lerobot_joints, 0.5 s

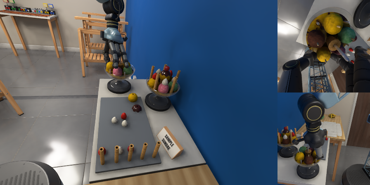R joints -44 52 -30 87 12 60 90, 710 233 161, -14 -29 -95, 25 -93 25, 41, tips 0 -34 175, 30 105 172, 0 31 178, -30 94 176. Torso joints 562. Camera 508 -415 462, 44 68 -59, 88 -46 12
{"j1.pos": -43.8, "j2.pos": 52.4, "j3.pos": -30.0, "j4.pos": 86.9, "j5.pos": 12.3, "j6.pos": 59.9, "j7.pos": 90.3, "grip.pos": 27, "thumb_x.pos": 0.0, "thumb_y.pos": -33.5, "thumb_z.pos": 175.4, "index_x.pos": 30.3, "index_y.pos": 104.7, "index_z.pos": 172.4, "middle_x.pos": 0.0, "middle_y.pos": 30.8, "middle_z.pos": 177.5, "ring_x.pos": -30.3, "ring_y.pos": 94.5, "ring_z.pos": 175.8, "t1.pos": 561.6}

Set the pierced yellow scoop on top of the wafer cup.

{"j1.pos": -44.6, "j2.pos": 48.2, "j3.pos": -29.6, "j4.pos": 90.2, "j5.pos": 9.1, "j6.pos": 57.3, "j7.pos": 84.3, "grip.pos": 35, "thumb_x.pos": 0.0, "thumb_y.pos": -40.8, "thumb_z.pos": 175.2, "index_x.pos": 30.3, "index_y.pos": 116.2, "index_z.pos": 163.7, "middle_x.pos": 0.0, "middle_y.pos": 38.3, "middle_z.pos": 177.4, "ring_x.pos": -30.3, "ring_y.pos": 110.5, "ring_z.pos": 167.8, "t1.pos": 561.8}
